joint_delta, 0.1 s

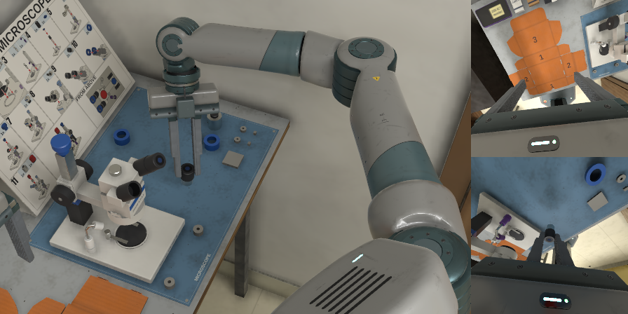R joints 77 58 -82 76 108 -94 64, 587 -422 890, -26 35 -90, -73 -69 -6, 26. L joints 98 18 -78 94 -82 104 -102, 589 32 1092, 0 0 -100, 0 -100 0, 128. Torso joints 690. Base. Camera 31 258 1969, 35 -54 -77, -84 -55 0

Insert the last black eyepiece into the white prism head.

R518581529694480545540474 L500500500500499500499500 B500500500
